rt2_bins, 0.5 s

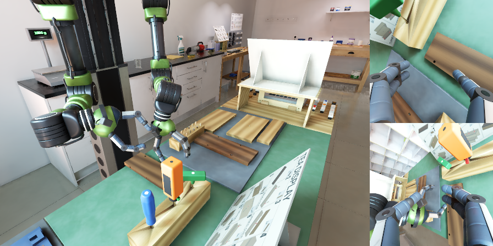R 441 -222 230, 60 61 -52, 8 -69 -72, 41, tips 0 -30 145, 12 28 147, -12 28 147. L 456 -105 93, 48 -6 -88, -82 -38 -42, 85, tips 0 52 146, 12 -50 147, -12 -51 147. Base. Camera 847 -538 534, -55 70 -46, 79 61 -1

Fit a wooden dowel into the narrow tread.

0 128 128 128 128 128 128 172 128 128 128 128 128 128 128 128 128 138 134 138 142 110 60 81 128 128 128 128 128 128 128 128 128 128 128 128
